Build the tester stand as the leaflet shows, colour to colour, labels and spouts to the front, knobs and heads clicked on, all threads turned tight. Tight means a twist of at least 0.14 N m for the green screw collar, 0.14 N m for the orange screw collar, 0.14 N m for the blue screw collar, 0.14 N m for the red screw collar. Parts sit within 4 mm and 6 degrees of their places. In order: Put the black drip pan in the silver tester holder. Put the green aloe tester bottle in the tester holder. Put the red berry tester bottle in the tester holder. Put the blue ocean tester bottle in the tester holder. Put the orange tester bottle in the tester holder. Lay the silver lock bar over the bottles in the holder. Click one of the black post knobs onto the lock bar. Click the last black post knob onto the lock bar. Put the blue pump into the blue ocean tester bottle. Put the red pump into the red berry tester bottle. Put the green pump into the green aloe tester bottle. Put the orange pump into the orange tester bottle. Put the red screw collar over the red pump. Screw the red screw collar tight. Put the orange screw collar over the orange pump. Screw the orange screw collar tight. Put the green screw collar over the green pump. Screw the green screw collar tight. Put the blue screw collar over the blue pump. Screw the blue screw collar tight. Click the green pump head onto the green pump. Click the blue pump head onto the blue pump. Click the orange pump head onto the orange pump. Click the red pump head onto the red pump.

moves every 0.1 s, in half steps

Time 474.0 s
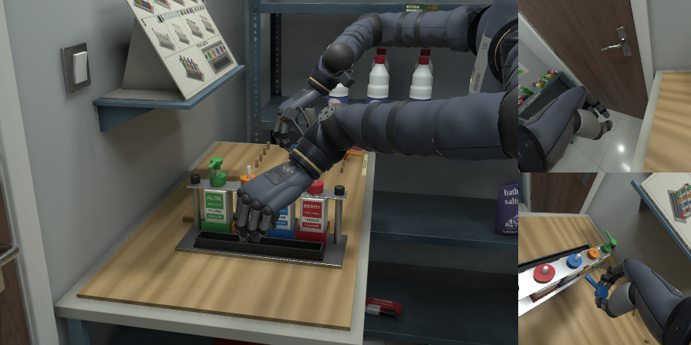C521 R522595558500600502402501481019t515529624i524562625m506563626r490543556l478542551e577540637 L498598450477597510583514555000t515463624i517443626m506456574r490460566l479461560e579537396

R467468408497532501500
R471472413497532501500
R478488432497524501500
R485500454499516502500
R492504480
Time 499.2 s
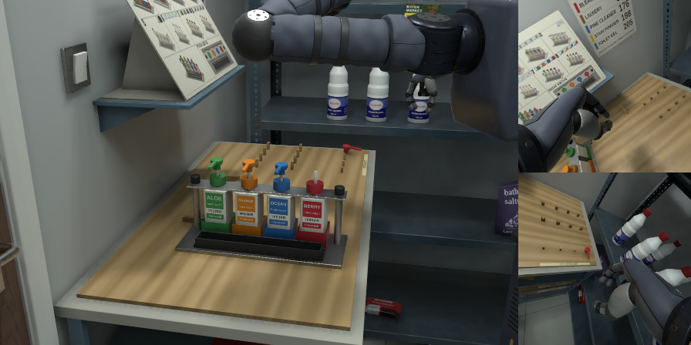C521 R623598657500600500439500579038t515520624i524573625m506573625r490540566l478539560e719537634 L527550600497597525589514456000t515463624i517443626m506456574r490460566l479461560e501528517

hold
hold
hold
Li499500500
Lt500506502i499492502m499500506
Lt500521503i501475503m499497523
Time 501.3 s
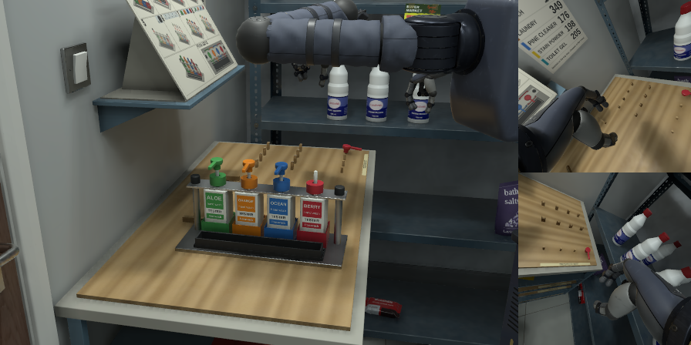C521 R623598657500600500439500579038t515520624i524573625m506573625r490540566l478539560e718537634 L539571628500599515565511425052t515488624i523420626m506421625r490460566l479461560e503533540

L540564577497530505500
L541566575496530507500t500501500i500501500m500501500
L543568572496528507500t500496499i500503499m500503499r500500499l500500499
L546566572497526505500t501500500i500501500m501500500r500500501l501500500
L546566572497526505500t500495500i500503500m500502500r500499500
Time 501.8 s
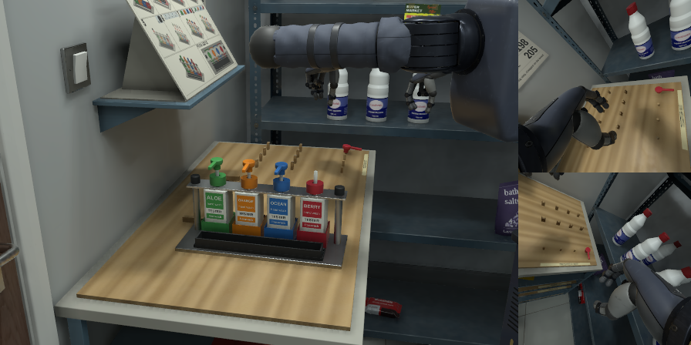C521 R623598657500600500439500579038t515520624i524573625m506573625r490540566l478539560e718537634 L551590648498600510542510410045t515484624i523423625m506424625r490460565l479461559e510540559

L546564572498524506500t500499500i500499500m500499500r500500501e540524565
L548564573499522504500m500499500e547522567
L548562575499522504500t500501500
L547562574498522506500
L547560574498520506500
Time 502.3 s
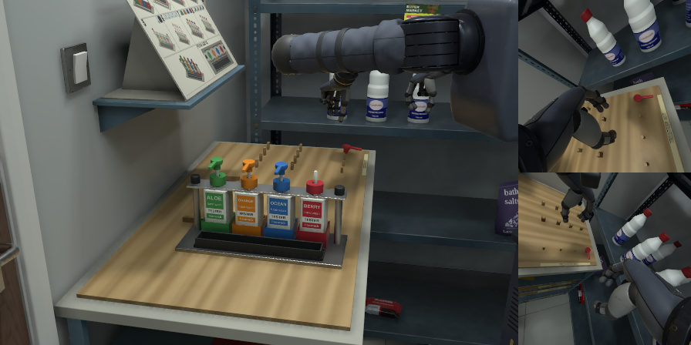C521 R623598657500600500439500579038t515520624i524573625m506573625r490540566l478539560e718537634 L563607668495600507521508402046t515483624i523423625m506423625r490460566l479461560e523547577

L547560574499520504500
L545562573501520506500
L541564568501520506500
L535562559501518506500e575528538
L521552538501514503500e555522525
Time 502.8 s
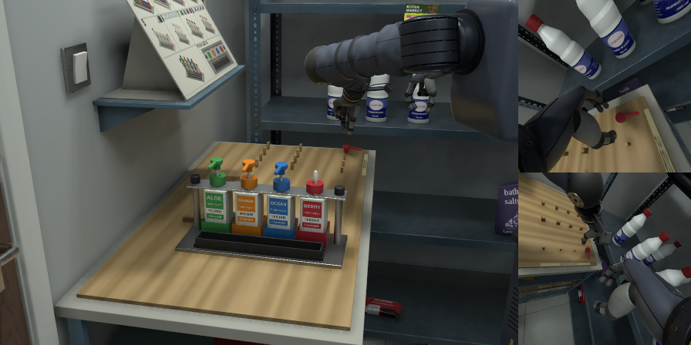C521 R623598657500600500439500579038t515520624i524573625m506573625r490540566l478539560e718537634 L575625687491599507501507400046t515484624i523422625m506423625r490460566l479461560e544555591

L508538520502508501500e534518513
L500522507
hold
hold
hold
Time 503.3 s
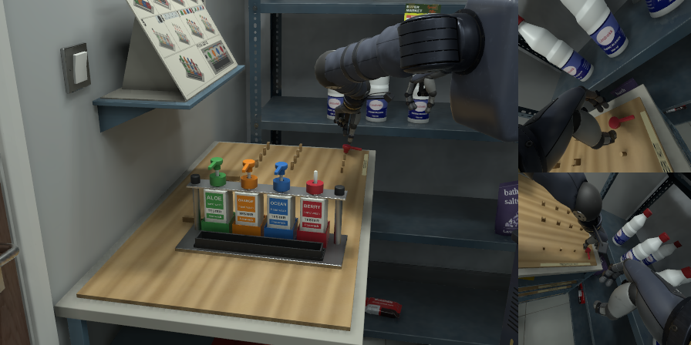C521 R623598657500600500439500579038t515520624i524573625m506573625r490540566l478539560e718537634 L576630690491599508498508400046t515484624i523422625m506423625r490460566l479461560e548558592

hold
L498504496503502502500t500495500i500505500m500505500
L496508495505502503500
L495518497t500495500
L497528501t500496500i500505500m500505500
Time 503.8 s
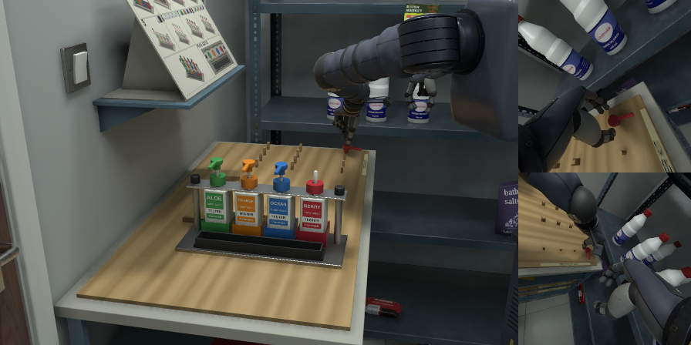C521 R623598657500600500439500579038t515520624i524573625m506573625r490540566l478539560e718537634 L575633689490599510497510401036t515479624i523427625m506428625r490460566l479461560e547559592

L498532503t500496500m500505500
L498528503i500504500
L499518502t500496500i500505500m500505500
L500508500t500496500m500505500
Lt500496500i500505500
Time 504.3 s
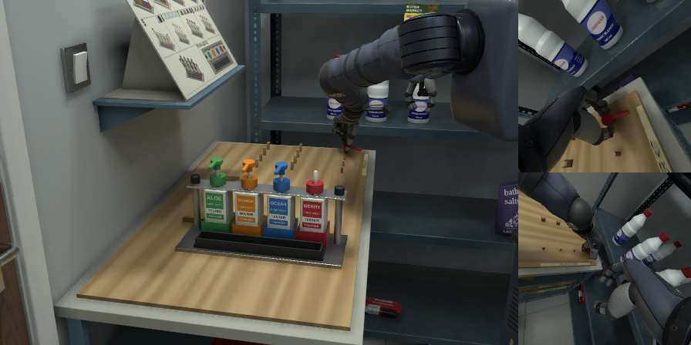C521 R623598657500600500439500579038t515520624i524573625m506573625r490540566l478539560e718537634 L575638690490599510497510401024t515474624i523434625m506435625r490460566l479461560e551563592

Lt500496500i500505500m500499500
Lt500496500i501500500m500499500
Lt501490497i499505498m500506498r500500499l500500499
Lt502481494i499510497m499511496r500500497l500500497
Li498510497
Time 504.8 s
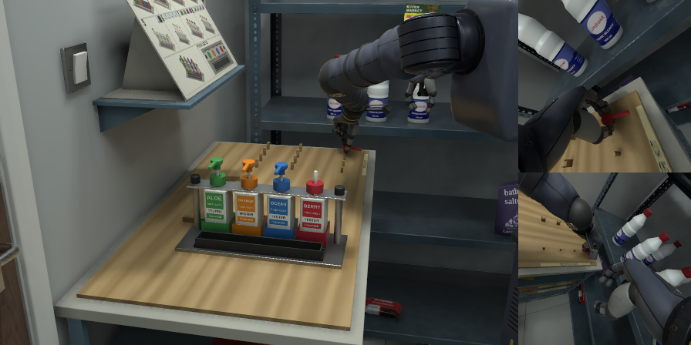C521 R623598657500600500439500579038t515520624i524573625m506573625r490540566l478539560e718537634 L575638690490599510497510401020t515470624i524435625m506436625r490460565l479461558e551563592

Lt502480493i498511496m499510496r500500497
Lr500500497l501500497
L500496500i499511497r500500497
L498478499500502500500r500500497
L497456493500506500500r500500497l500500498
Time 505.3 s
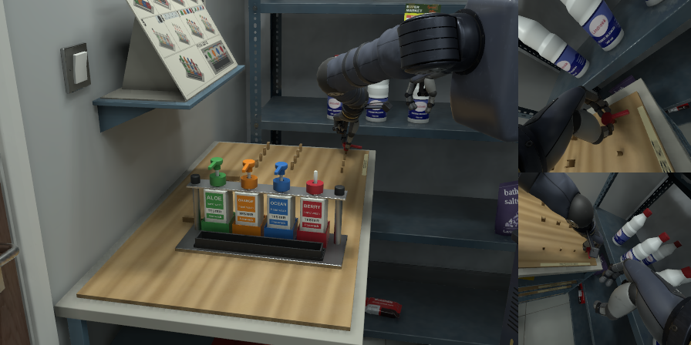C521 R623598657500600500439500579038t515520624i524573625m506573625r490540566l478539560e718537634 L575635690490599510496510401019t515470624i524435625m505436625r490460560l480461554e550562592

L492442468500516500500e435460478
L487440441498528499500e412452463
L480444419497532498500t502480493i498512496m500510496r500499498l500499498
L478450406495534497500t502477491i497513495m500512495
L479456402495536497500t502474490i497515495m500513495
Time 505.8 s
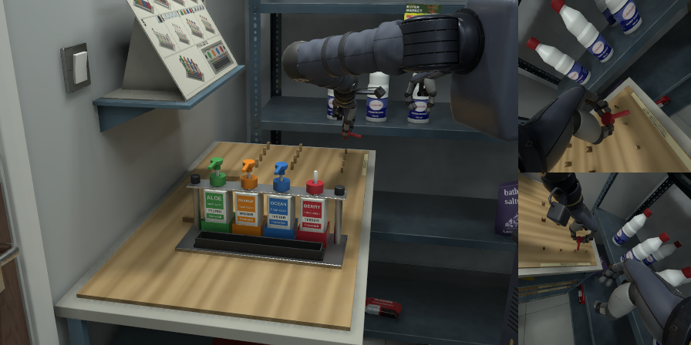C521 R623598657500600500439500579038t515520624i524573625m506573625r490540566l478539560e718537634 L570620671494599511470509405019t515470624i523436625m506436625r491460557l479460552e527551580

L478460399497534498500t503472489m500513494r499499499l500499499
L477466398496534499500i498515495e433456424
L474468398494534498500r499499499e443456426
L468472400494532498500e450464421
L467476398495532497500
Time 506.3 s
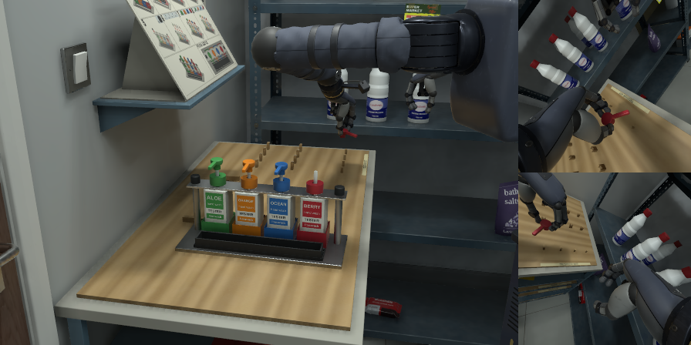C521 R623598657500600500439500579038t515520624i524573625m506573625r490540566l478539560e718537634 L563611643497599510442506419019t515470624i523436625m506437625r490459556l478459551e510540559

L464478399496532499500r500498499l500499500
L461480400496532499500
L460484398496530499500
L458488400496530499500
L458488400496530499500
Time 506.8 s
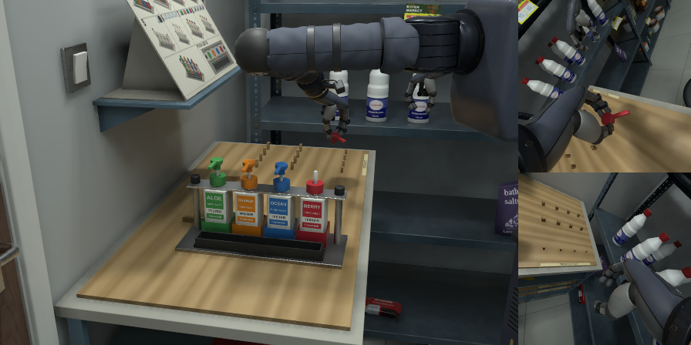C521 R623598657500600500439500579038t515520624i524573625m506573625r490540566l478539560e718537634 L553606616500600508421505438019t515470624i523436625m506437625r490457556l478458551e502538532

L460486398494528498500
L462484398496528499500
L465482397496528499500
L468480397494528501500
L471480396494526501500
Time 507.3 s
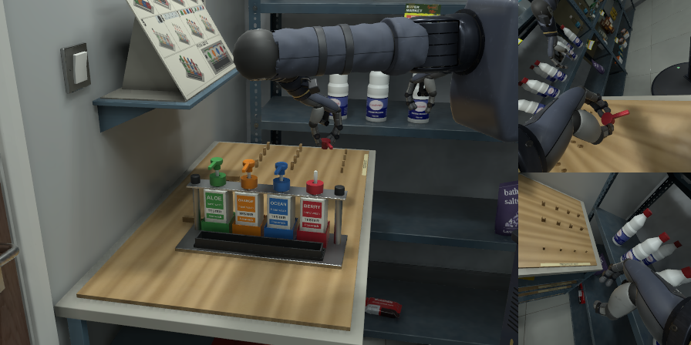C521 R623598657500600500439500579038t515520624i524573625m506573625r490540566l478539560e718537634 L543601588501600505408502461019t515470624i523436625m506437625r490457556l478458551e502535507

L472478397497526501500
L474476398497526501500
Re501500498 L477474398494526501500e531498417
L478472396494524501500
L478472396497524501500
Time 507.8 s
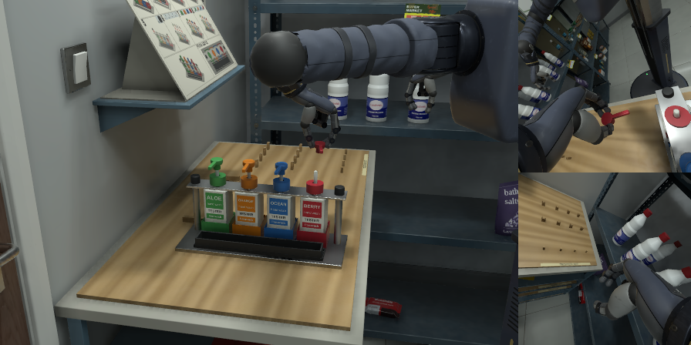C521 R623598657500600500439500579038t515520624i524573625m506573625r490540566l478539560e718537634 L537594559500600503401501483019t515470624i523436625m506437625r490457556l478458551e511534483

L481474396497524501500
L480476397494524501500e548498428
L481480403494522501500
L483492424497518501500
L489502447497514501500
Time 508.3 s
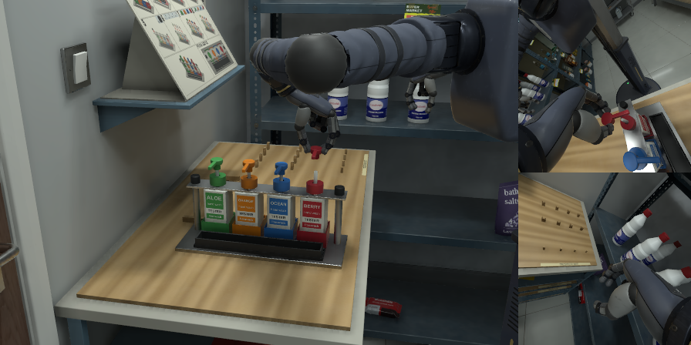C521 R623598657500600500439500579038t515520624i524573625m506573625r490540566l478539560e718536634 L532590535500600502400500502019t515470624i523436625m506437625r490457556l478458551e524532464

L493504474
L498502492
hold
hold
hold
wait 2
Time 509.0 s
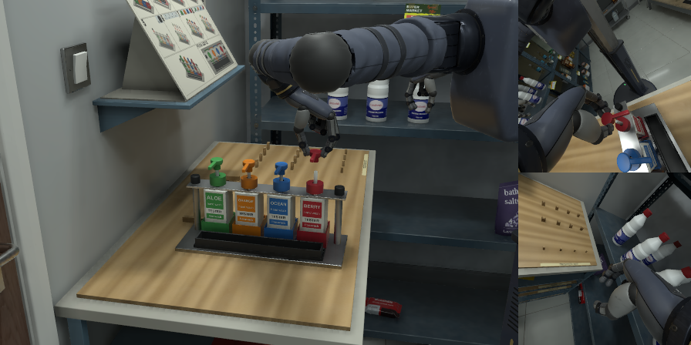C521 R623598657500600500439500579038t515520624i524573625m506573625r490540566l478539560e718536634 L532590533500600500400500504019t515470624i523436625m506437625r490457556l478458551e526532463

L497500501
hold
hold
hold
L500502500497500498500t502472489i498516494m500512495
L500506500495498497500
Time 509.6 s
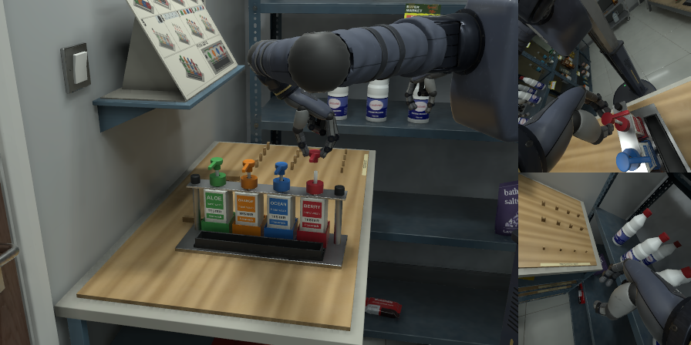C521 R623598657500600500439500579038t515520624i524573625m506573625r490540566l478539560e718536634 L531590533501600499400501504019t515470624i523436625m506437625r490457556l478458551e525532463

L500514500
L501520498
L501520498
L500518500
L500514500500500500500
